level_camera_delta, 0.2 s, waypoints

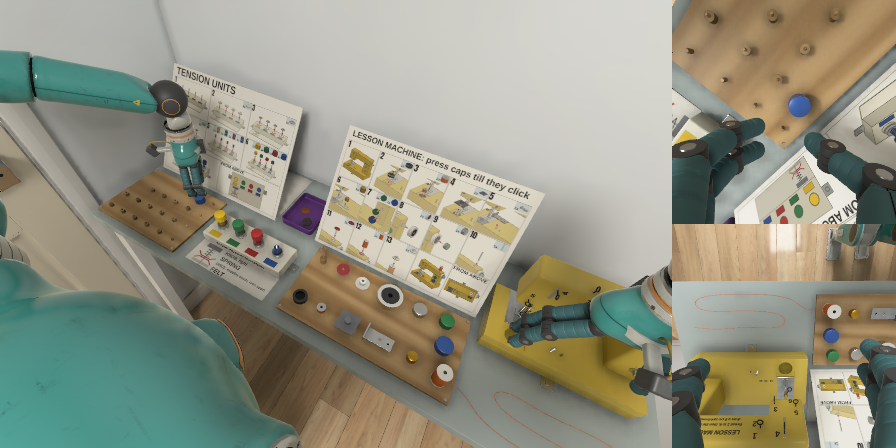R 339 411 142, 0 100 0, -90 0 44, 126, tips 0 -75 146, 12 74 147, -12 74 147. L -323 579 621, 0 100 0, -18 0 98, 34, tips 0 26 145, 12 -24 147, -12 -25 147. Base. Camera 656, 4 75 66, 100 -6 0

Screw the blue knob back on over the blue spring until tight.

R500500500 L487514511500500500500t500500500i500500500m500500500
